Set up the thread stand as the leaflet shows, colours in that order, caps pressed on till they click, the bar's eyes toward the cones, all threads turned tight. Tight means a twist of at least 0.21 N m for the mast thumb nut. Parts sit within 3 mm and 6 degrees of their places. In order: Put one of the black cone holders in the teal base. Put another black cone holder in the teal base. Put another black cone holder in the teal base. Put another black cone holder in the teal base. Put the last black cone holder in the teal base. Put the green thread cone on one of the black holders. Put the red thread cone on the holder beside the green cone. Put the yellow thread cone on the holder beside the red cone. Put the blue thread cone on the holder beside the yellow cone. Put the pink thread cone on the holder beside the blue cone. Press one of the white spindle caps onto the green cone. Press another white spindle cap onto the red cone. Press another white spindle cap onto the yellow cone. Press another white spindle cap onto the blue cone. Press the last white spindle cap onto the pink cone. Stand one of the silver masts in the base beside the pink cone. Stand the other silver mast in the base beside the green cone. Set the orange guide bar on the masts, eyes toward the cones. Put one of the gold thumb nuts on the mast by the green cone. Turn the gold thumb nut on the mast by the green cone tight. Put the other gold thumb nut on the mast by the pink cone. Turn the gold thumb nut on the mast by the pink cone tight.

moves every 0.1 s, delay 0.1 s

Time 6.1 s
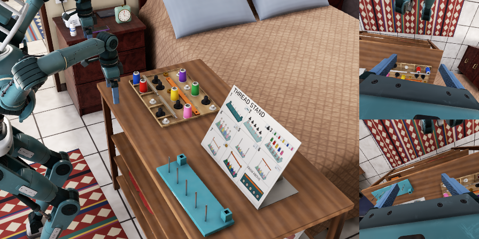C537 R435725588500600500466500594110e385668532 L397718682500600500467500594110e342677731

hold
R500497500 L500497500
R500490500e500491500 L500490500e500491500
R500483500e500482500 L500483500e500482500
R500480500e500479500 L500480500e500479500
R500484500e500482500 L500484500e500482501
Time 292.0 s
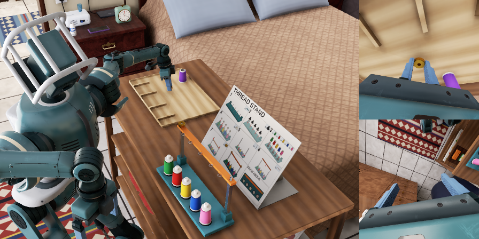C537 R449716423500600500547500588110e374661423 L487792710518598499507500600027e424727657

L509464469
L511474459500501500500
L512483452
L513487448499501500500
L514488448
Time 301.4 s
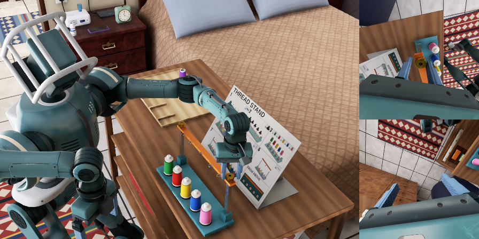C537 R449716423500600500547500588110e374660423 L539750503498600498400498494038e508708571

hold
L500500500500500500462
hold
hold
hold
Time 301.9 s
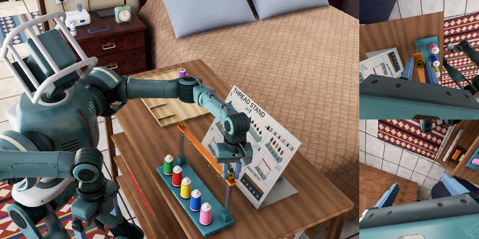C537 R449716423500600500547500588110e374660423 L539750503498600498400498494027e508708571

hold
hold
L500500500500510500500e500497499
L500501500500528499500
L500501500499542499500
L500501500499550500500
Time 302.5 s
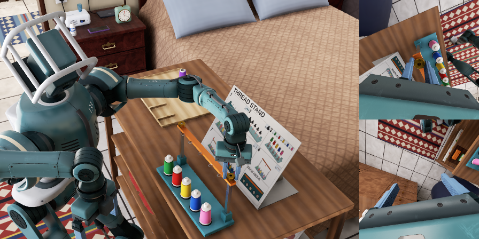C537 R449716423500600500547500588110e374660423 L539750503498600498408499540027e507707571

L500501500499553500500e500497498
L500501500499554499500
L500501501499554500500
L500501501499554500500
L500501501499555500500
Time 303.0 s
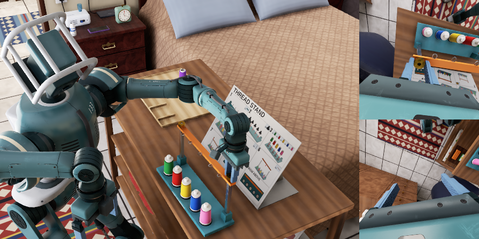C537 R449716423500600500547500588110e374660423 L539750503498600499487501599027e507707571

L500501501499555500500e500499500
L500501501499554500500
L500501501499554499500
L500501501499554499500
L500501501500554500500
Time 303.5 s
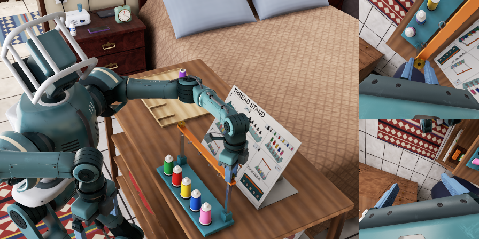C537 R449716423500600500547500588110e374660423 L539750503499600499572502570027e507708571

L500501501500555500500e499498502
L499501501499555500500
L500501501499554500500
L500501501500554500500
L500501501500554500500e499499502
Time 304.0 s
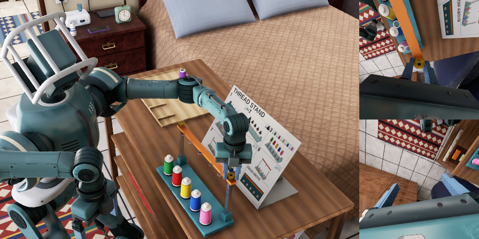C537 R449716423500600500547500588110e374660423 L539750503499600499596500474027e507708571

L500501501499554500500
L500501501499555500500
L500501500500555500500
L500501500500554500500e499499501
L500501500500554500500
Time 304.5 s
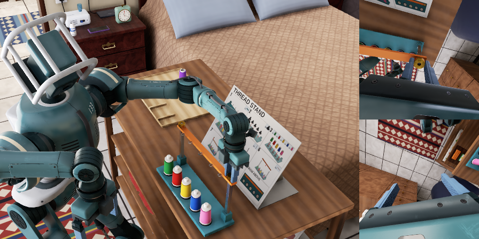C537 R449716423500600500547500588110e374661423 L539750503499600498516498401027e508708571

L500501501499554500500
L500501501499554500500
L500501500500552499500e500499499
L500501500500548499500
L500501500500535500500
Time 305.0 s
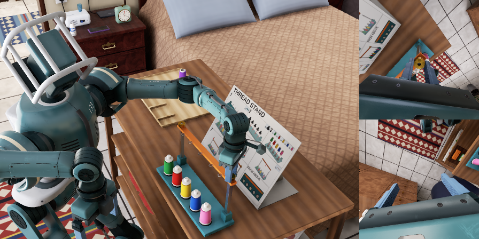C537 R449716423500600500547500588110e374660423 L539750503499600498434498425027e508708572

L500501500500516500500
L500501500500504500500
hold
hold
L500501500500481500510
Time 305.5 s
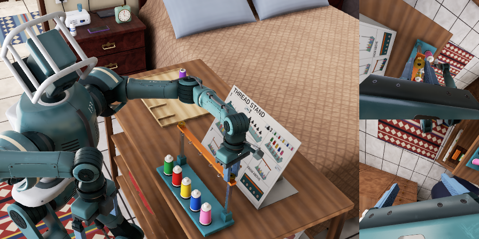C537 R449716423500600500547500588110e374660423 L539750503499600498424497436027e508709572

L500501500501462501500
L501500500501452501500e500497498
L500499499501447500500
L500499500501446500500
L500500500501446501500
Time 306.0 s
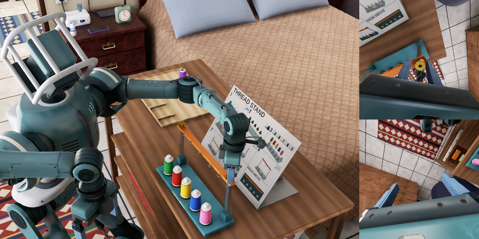C537 R449716423500600500547500588110e374661423 L539750503499600498512498401037e508708571

L500500500501446501500e500497499
L500500500501446500500
L500500500501445500500
L500501500501445501500
L500500500501446501500e500498498
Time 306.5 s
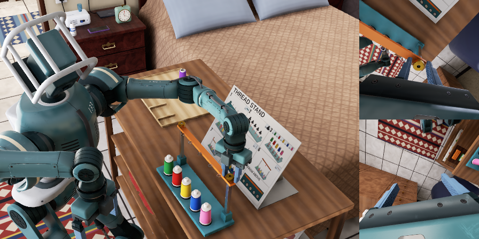C537 R449716423500600500547500588110e374660423 L539750503499600499587500451037e508709571

L500499500501446500500
L500499500501446500500
L499500500501446501500e500499499
L500501500501445501500
L500500500501445500500
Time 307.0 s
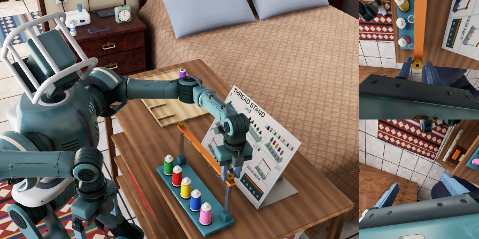C537 R449716423500600500547500588110e374660423 L539750503499600499587502550037e507708571

L500500500501446500500e500500500
L500500500501446501500
L500500500501446501500e499498502
L500501500501446500500
L500500500501445500500
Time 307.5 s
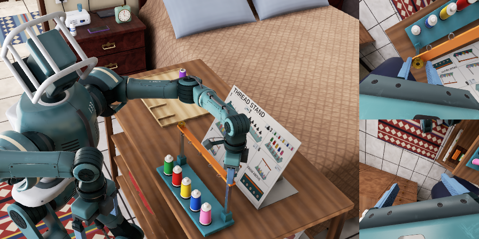C537 R449716423500600500547500588110e374660423 L539750503498600499502501600037e507707571

L500500500501445501500
L500500500501446501500e499498503
L500500500501446500500
L500499500501446500500
L500500500501447500500
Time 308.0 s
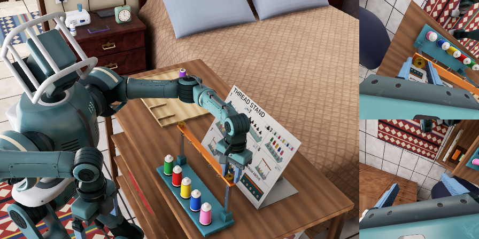C537 R449716423500600500547500588110e374660423 L539750503498600499415499552037e507708571

L500500500501450500500e500498501
L500500500500457500500
L500500500500475500500
L500500500500491500500
hold
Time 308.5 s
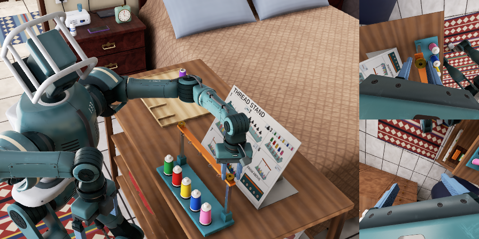C537 R449716423500600500547500588110e374660423 L539750503498600498400498493037e507707572

L500500500500500500463
hold
hold
hold
L500500500500504500500
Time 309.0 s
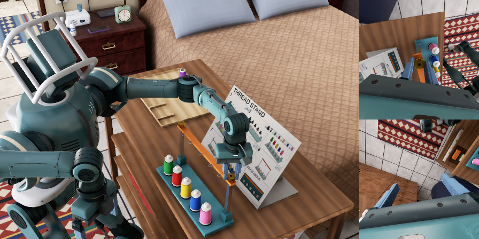C537 R449716423500600500547500588110e374660423 L539750503498600498400498493026e507707572

L500500500500519500500
L500500500500536500500
L500500500499547500500e500499499
L499500500499552500500
L499500500499553500500
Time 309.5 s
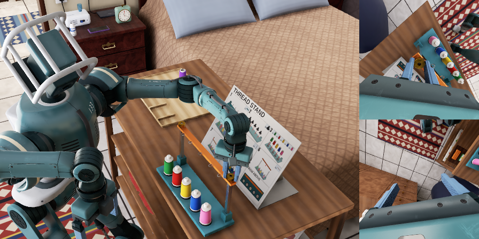C537 R449716423500600500547500588110e374660423 L539750503498600498418500557026e507707571

L499500500499554500500
L500500500499555500500e500497498
L500500501500555500500
L500500501500554500500
L499500501499554500500
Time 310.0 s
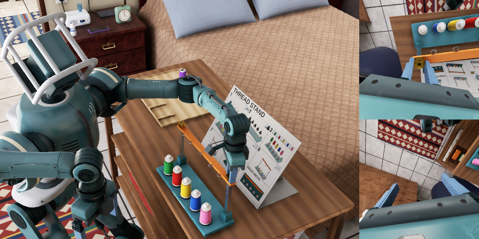C537 R449717423500600500547500588110e374661423 L539750503499600499518501598026e507708571

L499500502499554500500
L500500501499554500500e500499501
L500500501500555500500
L499500501500555500500
L500501501499554500500
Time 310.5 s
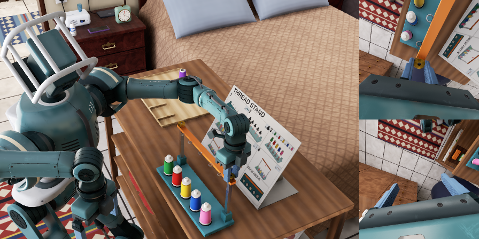C537 R449717423500600500547500588110e374660423 L539750503499600499594501535026e507708571

L500501502499554500500e500500502
L500501502500555500500
L500501501500555499500
L500501501499554499500e501499500
L500501501499554500500
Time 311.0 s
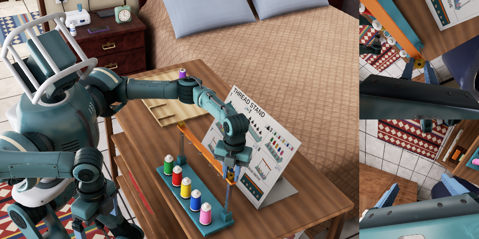C537 R449716423500600500547500588110e374661423 L539750503499600498584499445026e507708571

L500501501500554500500
L500501500500554500500
L500501500500555500500e499498501
L500501501499555500500
L500501501499554500500
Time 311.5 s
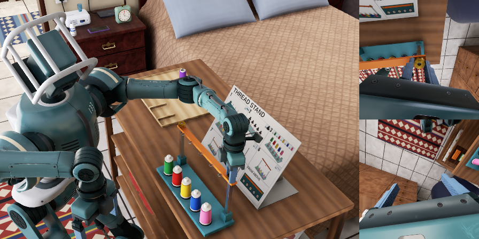C537 R449716423500600500547500588110e374660423 L539750503499600498495498400026e508708572

L500501500500554500500
L500501500500550499500
L500501500499542500500e500498500
L500501500500526500500
L500500500500509500500
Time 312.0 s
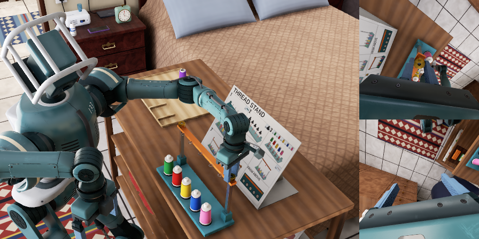C537 R449717423500600500547500588110e374661423 L539750503499600498424498435026e508708572

hold
hold
L500500500500481500510
L500500500501462501500
L500500500501453501500
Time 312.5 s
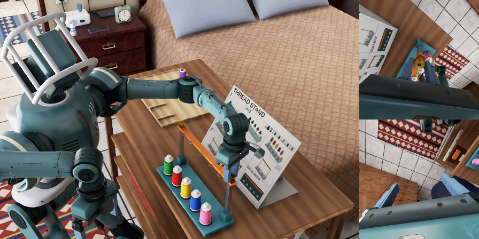C537 R449716423500600500547500588110e374661423 L539750503499600498445498417036e508709572

L500500499501448500500e500498499
L500500500501446500500
L500500500501446501500
L500501500501446501500
L500500500501446500500e500497500
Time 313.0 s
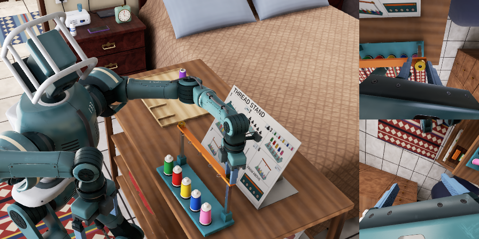C537 R449716423500600500547500588110e374660423 L539751503499600498541499409036e508709571

L500499500501446500500
L500499500501445500500
L500501500501445501500
L500501500501446501500e499498501
L500500500501446500500
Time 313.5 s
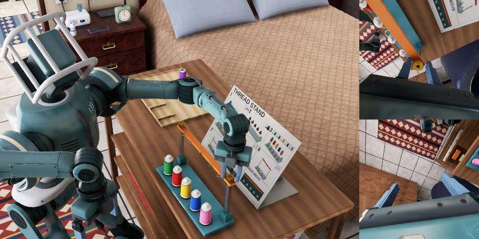C537 R449717423500600500547500588110e374660423 L539751503499600499599501489036e507708571

L500499500501446500500
L500500500501446501500
L500500500501446501500e499499501
L500500500501445500500
L500500500501445500500
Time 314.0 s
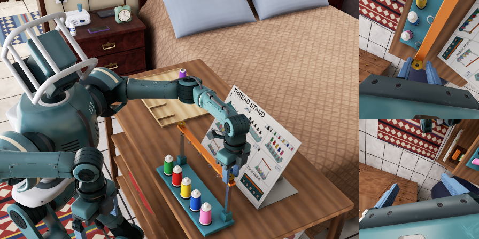C537 R449717423500600500547500588110e374661423 L539750503498600500560501580036e507708571

L500500500501446500500e500499500
L500500500501446500500
L500500500500446500500
L500500500500445501500e500498502
L500500500501445501500
